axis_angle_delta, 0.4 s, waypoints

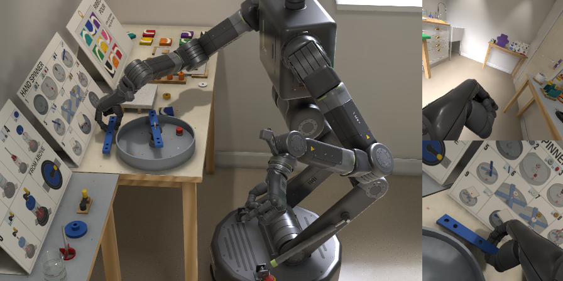R 598 -57 32, 0 0 -100, 98 -18 0, 18, tips 15 30 124, 25 63 125, 6 63 125, -10 42 56, -22 41 52. L 290 608 164, 80 19 -57, 23 -97 0, 0, tips 21 -44 81, 17 -48 124, 6 -44 74, -10 -41 66, -22 -39 60. Base. Camera 570 1677 1162, -15 -81 -57, -98 18 0

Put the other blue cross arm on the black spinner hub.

right position: 4.2 4.9 4.8; rotation: 0.00 0.01 1.00 25.1; gripper: 0.4; thumb: 0.3 2.5 -0.9; index: -0.3 -1.3 -0.4; middle: -0.1 -1.3 -0.5; ring: -0.1 0.2 -0.1; little: 0.0 0.1 0.0
left position: 0.0 0.0 0.0; thumb: 0.0 0.0 0.0; index: -0.1 0.0 0.0; middle: 0.0 0.0 0.0; ring: 0.0 0.1 0.0; little: 0.0 0.0 0.0
base: 0.0 0.0 0.0
